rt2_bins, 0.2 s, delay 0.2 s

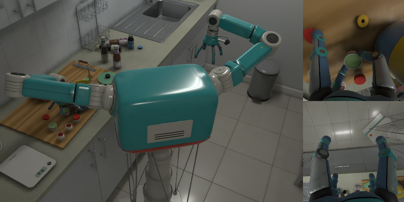R 361 -344 300, 0 -1 -100, 0 100 -1, 126, tips 0 -73 123, 72 0 123, 0 72 123, -72 0 123. L 332 458 54, 10 -4 -99, 96 -27 10, 38, tips 0 24 123, 87 0 116, 0 -27 123, -88 0 115. Base. Camera -930 267 1167, 74 -17 -66, -21 -98 2

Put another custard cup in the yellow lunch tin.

0 128 128 128 128 128 128 0 128 128 128 128 128 128 128 128 128 128 128 128 131 127 171 129 129 129 209 128 128 128 128 128 128 128 128 128 131 128 129 128 128 128
